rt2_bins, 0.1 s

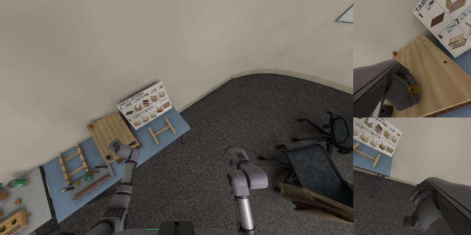R 272 -305 353, -6 -12 -99, 99 8 -7, 40, tips 15 19 124, 23 74 125, 5 74 125, -11 40 66, -27 38 59. L 356 416 188, -17 20 -96, -67 -75 -4, 22, tips 14 -27 124, 22 -64 125, 5 -64 124, -12 -43 55, -28 -40 50. Base. Head 0 67. Camera 218 0 1074, 39 0 -92, 0 -100 0

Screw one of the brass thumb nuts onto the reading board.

0 128 128 128 128 128 128 148 128 128 128 128 128 128 128 128 128 128 128 128 128 128 128 127 128 128 121 136 87 237 128 128 127 128 128 128 128 128 128 128 128 128 128 128 128 128 128 128 128 128
